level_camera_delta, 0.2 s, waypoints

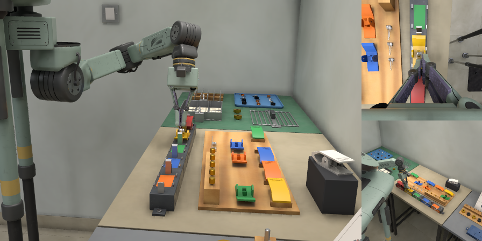R 4 274 1072, -4 95 -30, -99 -1 10, 1. Base. Camera 350, 0 25 97, 100 -1 0

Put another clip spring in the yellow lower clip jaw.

R500505500500500500499 B500500500
